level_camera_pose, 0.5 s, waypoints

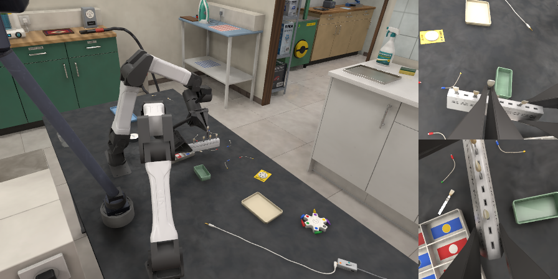R -63 642 961, 47 85 22, 42 1 -91, 27. L 5 574 999, 34 60 -72, -90 -2 -45, 4. Camera 727, 2 53 85, 100 -3 0
R484660490547585522542501409027 L501643500534560428410498455004

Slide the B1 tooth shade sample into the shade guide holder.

R484660490547585522542501409022 L501645500535560428411498455003
